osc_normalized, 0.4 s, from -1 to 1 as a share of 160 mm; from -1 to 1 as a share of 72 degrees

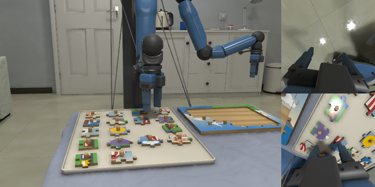R 261 -467 58, 2 -1 -100, -4 -100 1, 62. L 473 428 72, 0 0 -100, 0 -100 0, 94. Base. Camera 698 -1242 322, -52 82 -24, 85 53 0

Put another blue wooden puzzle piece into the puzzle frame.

[-0.656, -0.132, -0.038, 0.013, 0.007, -0.067, -0.31, 0.000, 0.000, 0.000, 0.000, 0.000, 0.000, -1.00, 0.000, 0.000, 0.000]
